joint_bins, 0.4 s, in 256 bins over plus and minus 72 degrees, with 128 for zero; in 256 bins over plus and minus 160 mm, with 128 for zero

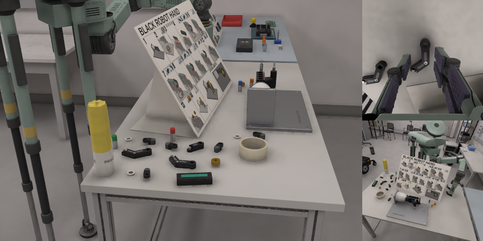R joints -46 108 88 105 73 87 -83, 703 -70 73, 0 0 -100, 40 -92 0, 40. Torso joints 618. Base. Camera -427 -1514 609, 51 74 -43, 82 -58 -2

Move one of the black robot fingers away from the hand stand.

130 122 134 129 136 123 127 85 129 128 128 128
